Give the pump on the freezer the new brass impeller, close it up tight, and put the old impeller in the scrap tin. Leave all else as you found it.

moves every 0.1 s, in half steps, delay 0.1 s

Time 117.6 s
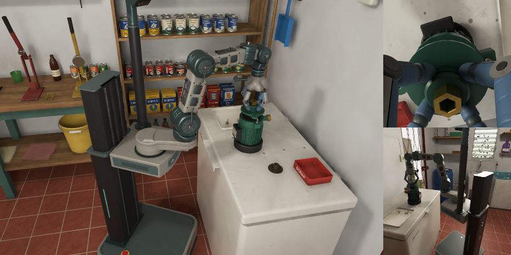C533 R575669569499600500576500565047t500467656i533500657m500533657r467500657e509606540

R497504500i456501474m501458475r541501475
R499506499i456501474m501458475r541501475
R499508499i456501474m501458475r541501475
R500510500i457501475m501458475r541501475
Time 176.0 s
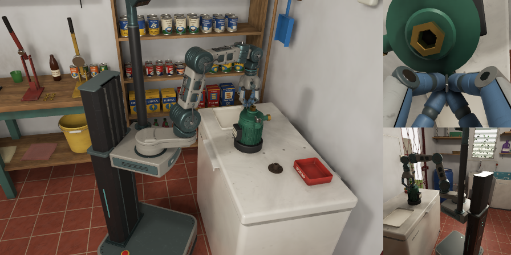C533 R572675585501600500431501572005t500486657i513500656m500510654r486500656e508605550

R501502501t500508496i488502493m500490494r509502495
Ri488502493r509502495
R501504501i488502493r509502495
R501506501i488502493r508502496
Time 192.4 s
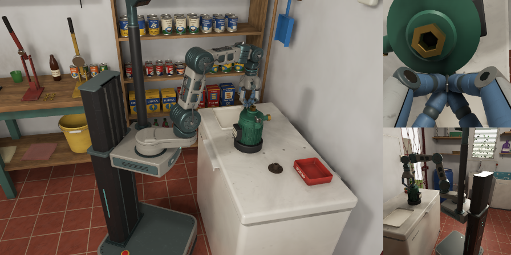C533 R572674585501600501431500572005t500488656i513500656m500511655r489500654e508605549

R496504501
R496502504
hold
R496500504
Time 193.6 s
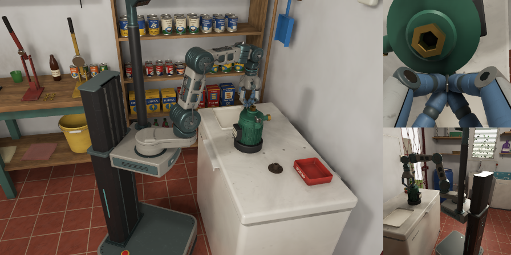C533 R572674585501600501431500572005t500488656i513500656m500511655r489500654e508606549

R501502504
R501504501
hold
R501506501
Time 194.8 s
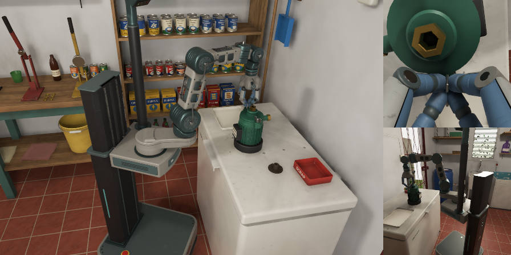C533 R572674585500600501431500572005t500488656i513500656m500511655r489500654e509606549

R500506500i489499494m501490494r508499496
R503504500i489499494m501490494r508499496
R506502500i489499494m501490494r508499496
Ri489499494m501490494r508499496
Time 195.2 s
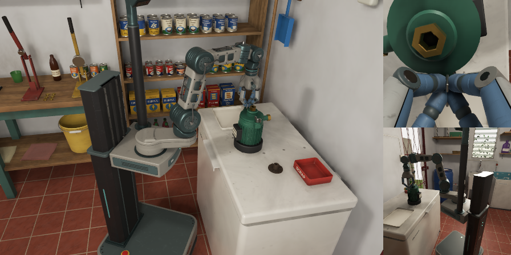C533 R572674585500600500431500572005t500488656i513500656m500511655r489500654e509606549

R506500497i489499494m501490494r508499496
R503500497i489499494m501489494r508499496
R501502499i489499494m501489494r508499496
Ri489499494m501489494r508499496
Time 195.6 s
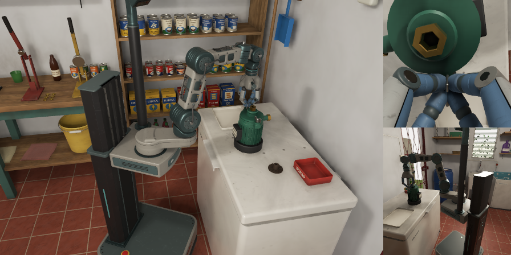C533 R572674585500600501431500572005t500488656i513500656m500512655r489500655e509606549

R500504500i489499494m501489494r508499495
R500506500i489499494m501489494r508499495
R501506499i489499494m501489494r508499496
R504504496i489499494m501490494r508499496
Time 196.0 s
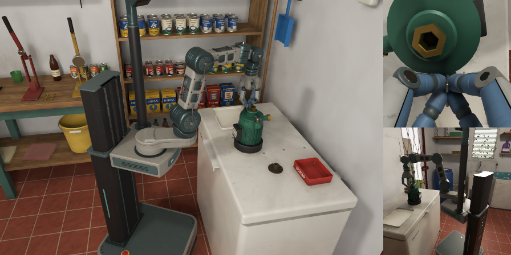C533 R572674585501600501431500572005t500488656i513500656m500511655r489500654e509606549

R503502494i489499494m501490494r508499496
R501502496i489499494m501489494r508499496
R499504499i489498494m501489494r508499496
Ri489498494m501489494r508499496
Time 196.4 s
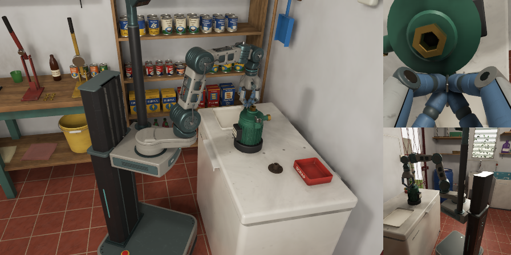C533 R572674585501600501431500572005t500488656i513500656m500512655r489500654e508606549

R500506500i489498494m501489495r508498496
Ri489498494m501489495r508498496
R500506497i489498494m501490495r508498496
R499504496t500508496i489498494m501490494r508498496
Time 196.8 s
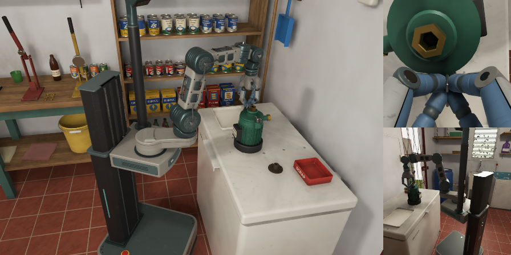C533 R572674585501600501431500572005t500488656i513500656m500511655r489500654e508605549

R499504493i489498494m501490494r508498496
R499502493i489498494m501490494r508498496
R496500493i489498494m501489494r508498496
R497500497i489498494m501489494r508498496
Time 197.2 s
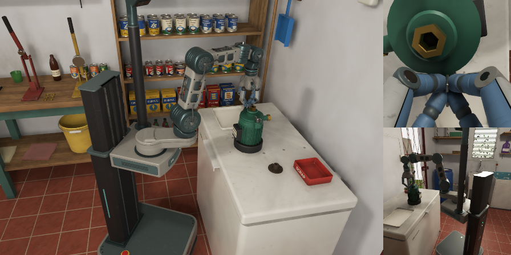C533 R572674585501600501431500572005t500488656i513500656m500512655r488500654e508605549

R497502497i489498494m501489494r508498496
R499504499i489498494m501489494r508498496
Ri489498494m501489494r508498496
R499506499i489498494m501489494r508498496
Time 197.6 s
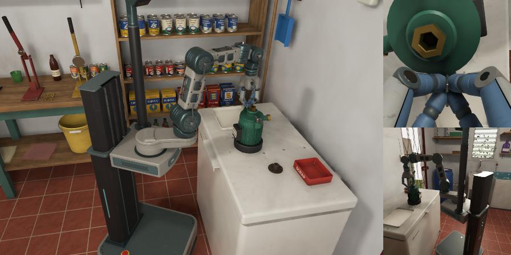C533 R572674585501600501431500572005t500488656i513500656m500511655r489500654e508605549

R497504497i489498494m501489494r508498496
R494502497i489498494m501490494r508498496
Ri489498494m501489494r508498496
R499504499i489498494m501489494r508498496
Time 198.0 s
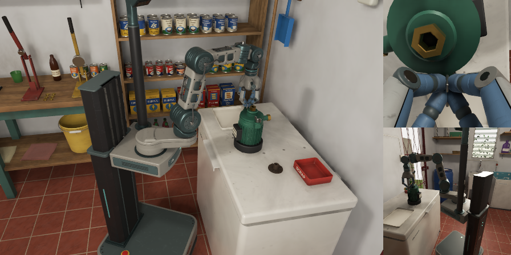C533 R572674585501600501431500572005t500488656i513500656m500511655r488500654e508605549

Ri489498494m501489494r508498496
R499506499i489498494m501490494r508498496
Ri489498494m501490494r508498496
R497506500i489498494m501490494r508498496
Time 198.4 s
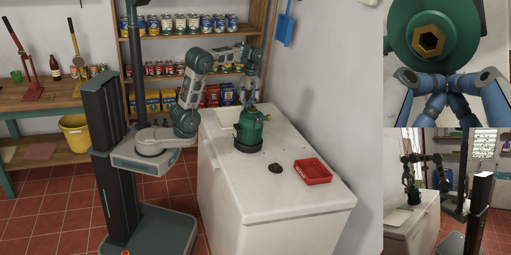C533 R572674585501600501431500572005t500488656i513500656m500512655r489500654e508605549

R496504501i489498494m501490495r508498496
R494502500i489498494m501490495r508498496
R492502500i489498494m501490495r508498496
R491500503i489498494m501490494r508498496
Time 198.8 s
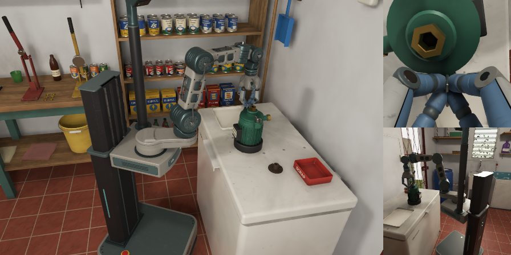C533 R572674585501600501431500572005t500488656i513500656m500511655r488500654e508605549

R497500503i489498494m501490494r508498496
Ri489498494m501490494r508498496
R497502503i489498494m501490494r508498496
R499504501i489498494m501490494r508498496
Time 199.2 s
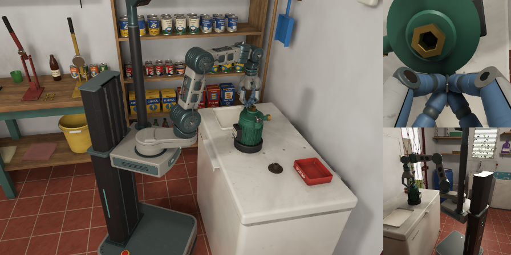C533 R572674585501600501431500572005t500488656i513500656m500511655r489500654e508605549

R499506501i489498494m501490494r508498496
R497506503i489498494m501490495r508498496
R496504504i489498494m501490495r508498496
R496502507i489498494m501490495r508498496
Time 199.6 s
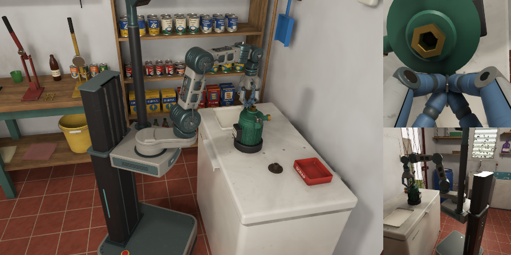C533 R572674585501600501431500572005t500488656i513500656m500511655r489500654e508605549

R499502504i489498494m501490495r508498496
R500502503i489498494m501490494r508498495
R500504503i489498494m501490494r508498496
R499506501i489498494m501490494r508498496
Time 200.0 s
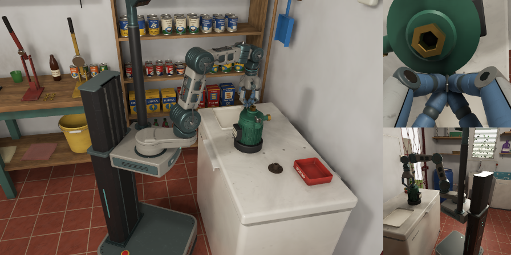C533 R572674585501600500431500572005t500488656i513500656m500511655r489500654e508606549

Ri489498494m501490495r508498496
R499504504i489498494m501490495r508498496
R499502507i489498494m501490495r508498496
Ri489498494m501490495r508498496
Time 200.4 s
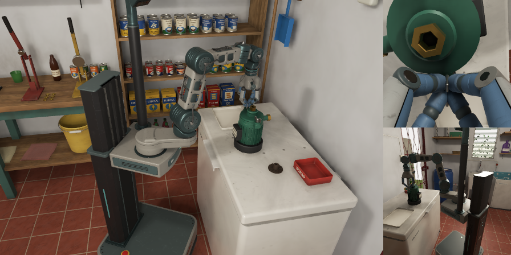C533 R572674585501600501431500572005t500488656i513500656m500511655r489500654e508606549

R500504503i489498494m501490494r508498495
Ri489498494m501490494r508498495
R499506501i489498494m501490494r508498496
Ri489498494m501490495r508498496
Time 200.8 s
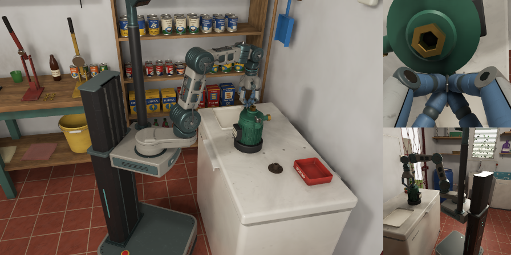C533 R572674585501600501431500572005t500488656i513500656m500511655r488500654e508606549

R500508503i489498494m501490495r508498496
R501506504i489498494m501490495r508498496
R501504507i489498494m501490495r508498496
R500504506i489498494m501490495r508498496
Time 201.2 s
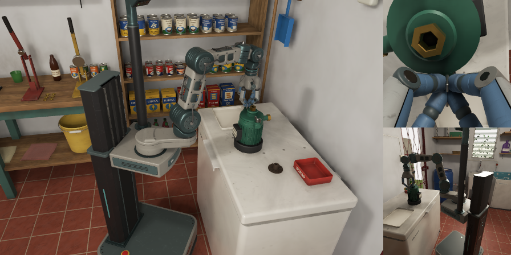C533 R572674585500600500431500572005t500488656i513500656m500511655r489500654e509606549

R499504501i489498494m501490495r508498496
Ri489498494m501490495r508498496
Ri489498494m501490495r508498496
Ri489498494m501490495r508498496
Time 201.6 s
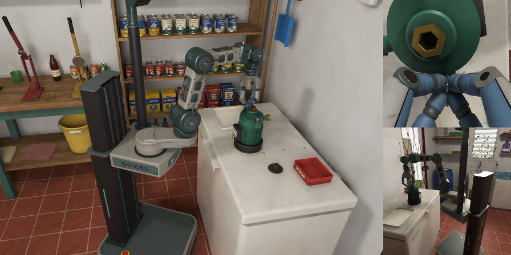C533 R572674585501600501431500572005t500488656i513500656m500511655r488500654e508606549

R500504503i489498494m501490495r508498496
R501502504i489498494m501490495r508498496
R503502506i489498494m501490495r508498496
R504500507i489498494m501490495r508498496
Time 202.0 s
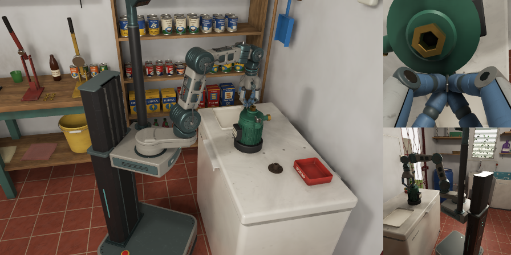C533 R572674585500600500431500572005t500488656i513500656m500511655r489500654e509606550

R506498506i489498494m501490495r508498496
R503500503i489498494m501490494r508498496
R501502501i489498494m501490494r508498496
R501504501i489498494m501490494r508498496
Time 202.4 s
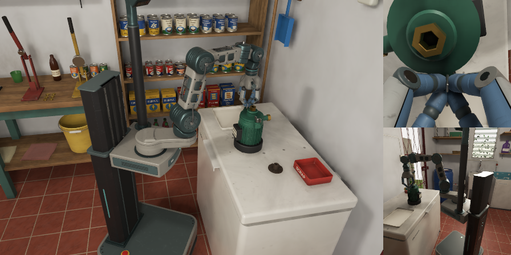C533 R572674585500600500431500572005t500488656i513500656m500511655r489500655e509606550

R501506501i489498494m501490495r508498496
R501508501i489498494m501490495r508498496
R503506503i489498494m501490495r508498496
R506504503i489498494m501490495r508498496
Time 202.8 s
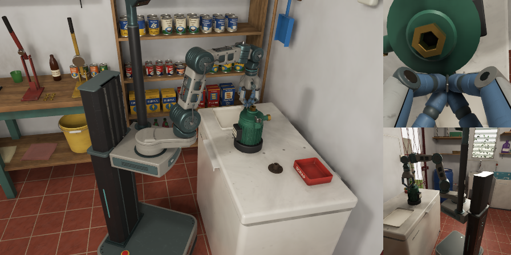C533 R572674585500600501431500572005t500488656i513500656m500511655r489500655e509606549

R503502500i489498494m501490495r508498496
R501504499i489498494m501490495r507498496
Ri489498494m501490494r508498495
R501506499i489498494m501490494r508498496
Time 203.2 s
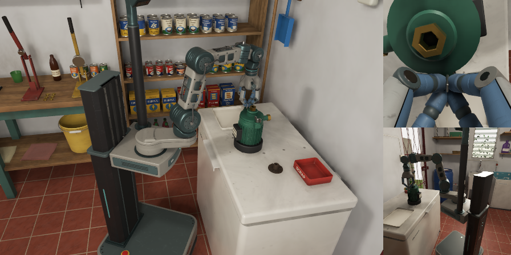C533 R572674585500600501431500572005t500488656i513500656m500511655r489500655e509606549

Ri489498494m501490495r508498496
R503506500i489498494m501490495r508498496
R504504499i489498494m501490495r508498496
Ri489498494m501490495r508498496
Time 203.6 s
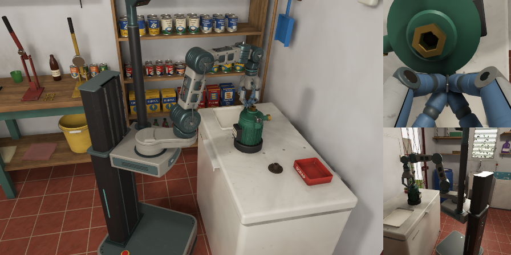C533 R572674585500600501431500572005t500488656i513500656m500511655r489500655e509606549

Ri489498494m501490495r508498496
R501504499i489498494m501490495r508498496
R500504500i489498494m501490495r508498496
Ri489498494m501490495r508498496
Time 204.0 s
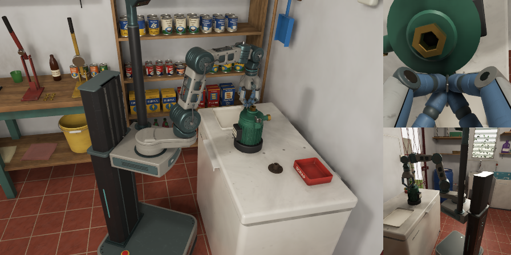C533 R572674585500600501431500572005t500488656i513500656m500511655r489500655e509606549

R501506499i489498494m501490495r508498496
R503504497i489498494m501490495r508498496
R504502496i489498494m501490495r508498496
R506502494i489498494m501490495r508498496
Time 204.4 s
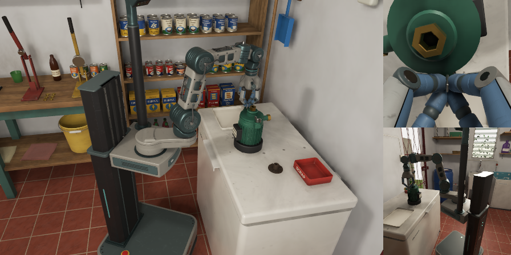C533 R572674585500600501430500572005t500488656i513500656m500511655r489500655e509606549

R507500493i489498494m501490494r508498495
R503500494i489498494m501490494r508498495
R500502497i489498494m501490494r508498495
Ri489498494m501490494r508498496
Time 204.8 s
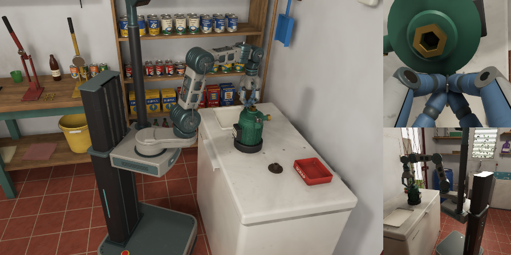C533 R572674585500600501430500572005t500488656i513500656m500512655r489500654e509606549

R500504497i489498494m501490495r508498496
R500506497i489498494m501490495r508498496
Ri489498494m501490495r508498496
Ri489498494m501490495r508498496
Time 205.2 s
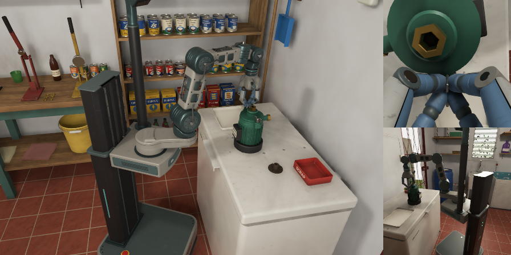C533 R572674585501600501431500572005t500488656i513500656m500512655r489500654e508606549

R500506497i489498494m501490495r508498496
Ri489498494m501490495r508498496
Ri489498494m501490495r508498496
R500510497i489498494m501490495r508498496
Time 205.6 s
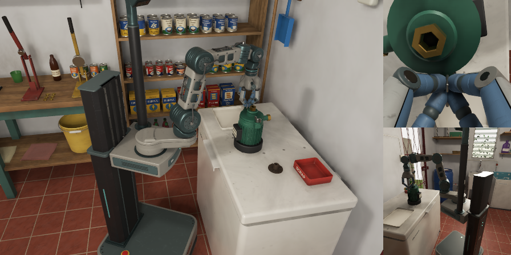C533 R572674585501600501431500572005t500488656i513500656m500512655r489500654e508606549

R500514497i489498494m501490495r508498496
R501518499i489498494m501490495r507498496
R501520499i489498494m501490495r507498496
R501500499499500501500
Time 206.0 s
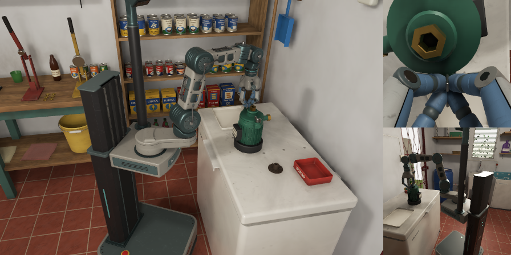C533 R572675585501600501431500572005t500488656i513500656m500512655r488500654e508605549

hold
Ri488500493r509500496
hold
hold
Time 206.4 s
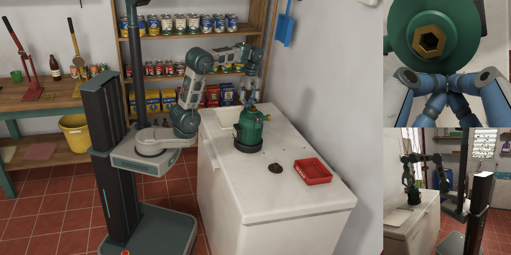C533 R572675585501600501430500572005t500488656i513500656m500512655r489500654e509606549

R500502500
Rt500504498i494500497m500494497r505500498
R499500499t500501500i499500500m500499500r501500500
Rt500498500i502500500m500502500r498500500
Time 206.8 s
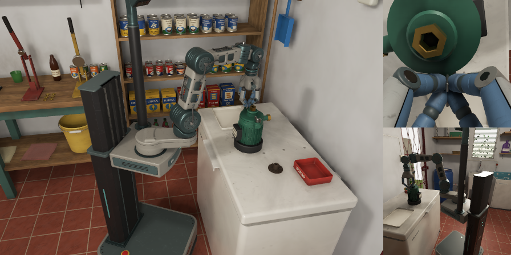C533 R572674585501600501431500572006t500487657i513500656m500512655r488500655e508606549

Rt500496500i504500500m500504500r496500500
Rt500489500i510500500m500511501r489500501
Rt500482500i517500500m500520502r480500502
R501500501t500486500i514500501m500520502r480500502
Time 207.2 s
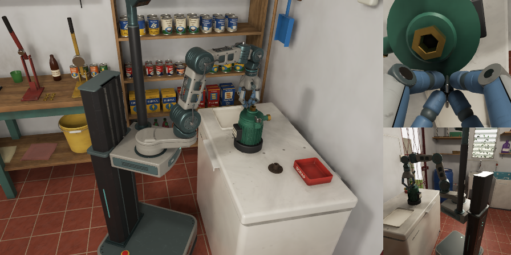C533 R572675585500600501431500572027t500476657i523500657m500522656r478500656e508606549

Rt500493501i508500501m500509502r491500502
Rt500499501m500502501
Rm500498500
hold
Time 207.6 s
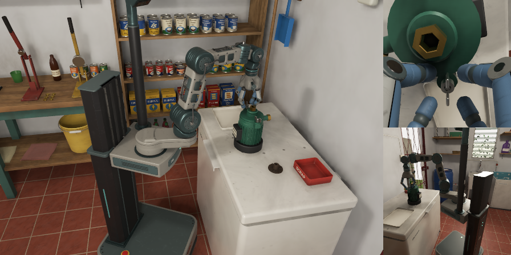C533 R572674585501600501431500572043t500469658i531500657m500531658r469500657e509606549

Rr501500500
R500498500
R500496500
R500496500
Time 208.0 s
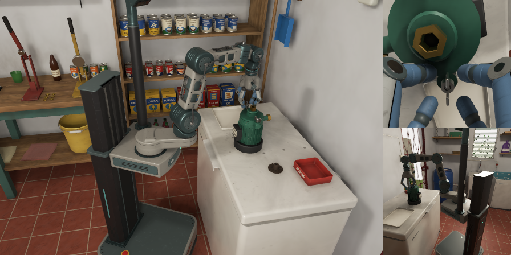C533 R572674585501600501431500572042t500469658i531500657m500531657r470500657e509606549

R501496501
R500494503
R500494503
R500496503
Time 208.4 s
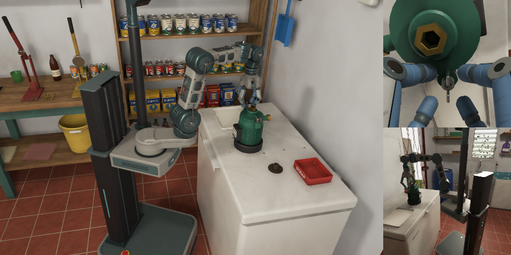C533 R572673585501600501431500572042t500469658i531500657m500531657r470500657e509606549

R501498501
hold
hold
hold
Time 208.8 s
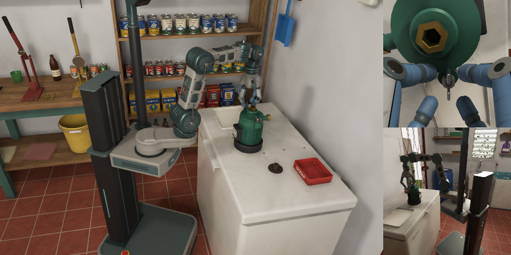C533 R572673585501600501431500572042t500469658i531500657m500531657r470500657e509606550

R499508499t500506500i495500500m500496500r505500500
R497514500497500500500
R499514501t500506500i495500500m500496500r505500500
R499514501t500506500i495500500m500496500r505500500
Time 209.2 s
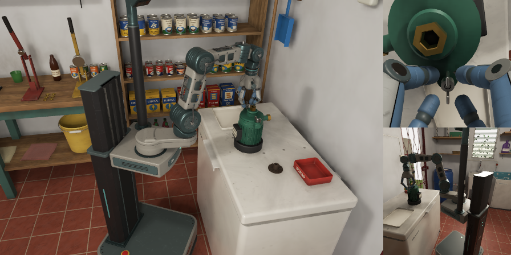C533 R572675585500600499431501572033t500475658i526500658m500527657r474500657e509606550

R499510499t500506500i495500500m500496500r505500500
R499506499t500506500i495500500m500496500r505500500
Rt500506500i495500500m500496500r505500500
Rt500506500i495500500m500496500r505500500
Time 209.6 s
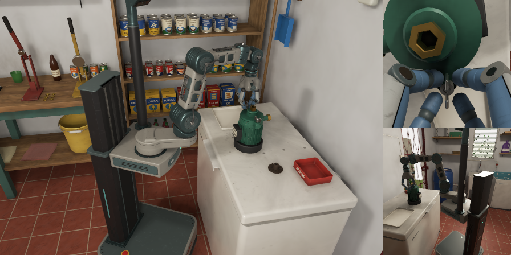C533 R572677585501600499431501572021t500482658i521500658m500522657r480500658e509606550

Rt500501499i495500500m500496500r505500500
Rt500500499i495500500m500496500r505500500
Ri495500500m500496500r501500500
Ri500500499m500495500
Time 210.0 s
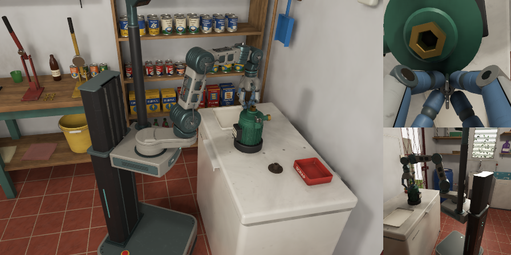C533 R572677585501600499431501572017t500483658i517500658m500518657r483500658e509606550

Ri500500499m500495500r500500499
Rt500504498i492500496m500496497r508500496
R500500500499508501500t500508496i486500494m500491495r514500494
R501500499499546501500t500511494i482500491m500487491r518500491
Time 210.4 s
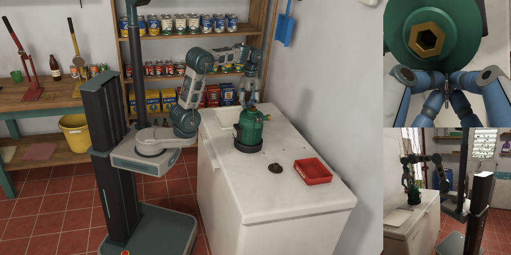C533 R572677585500600499432501573014t500483657i516500657m500516657r483500658e509606550

R500500500500586500500t500510495i483500492m500487493
R500500500501606499500m500487493r516500492
R500500500500610500500
R500500500500612500500
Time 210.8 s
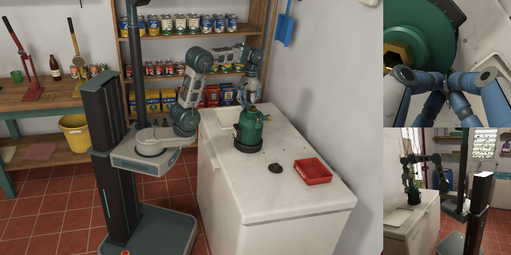C533 R572677585500600499496501600013t500484657i515500658m500516656r484500657e508606553

R500500500500604500500
R500500500500566500500
hold
Rt500508497i486500493m500489495r514500493
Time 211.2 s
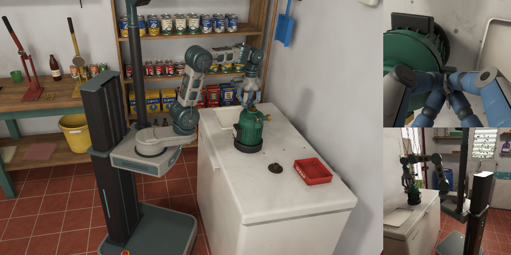C533 R572677585499600499545501589013t500484657i515500658m500516656r484500658e507605554

Rt500506497i488499494m500492496r512499494
R500500500500500500500t500505498i491500496m500494497r509500496
R500500500500506500500t500502499i497500499m500498499r503500499
R500500500500510500500t500499500i501500500m500501500r499500500
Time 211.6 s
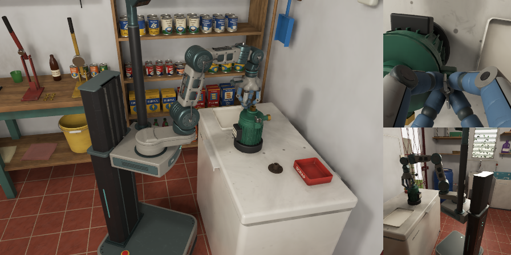C533 R572677585499600499546501589014t500484657i516500658m500516657r484500658e507605554

R500500500500512500500t500497500i503500500m500503500r497500500
R500500500501514499500t500495499i505500499m500505499r495500499
R503494503506516492500t500482500i519500499m500518500r482500499
R507488504510516485500t500473499i523500499m500526500r478500500
